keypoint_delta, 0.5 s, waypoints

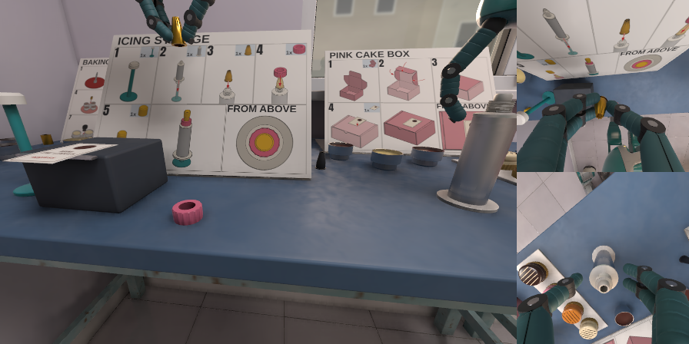R 287 12 257, 0 100 -1, -78 1 62, 57, tips 0 -37 146, 12 37 147, -12 37 147. L -112 -91 347, 0 100 0, 97 0 -23, 8, tips 0 12 145, 12 -12 146, -12 -13 146. Base. Camera 135, 0 33 94, 100 0 0

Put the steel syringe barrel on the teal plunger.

R499513500486501511514501488t500509500i500490500m500490500 L500500500493500501507500498t500488494i500509496m500510496 B500500500
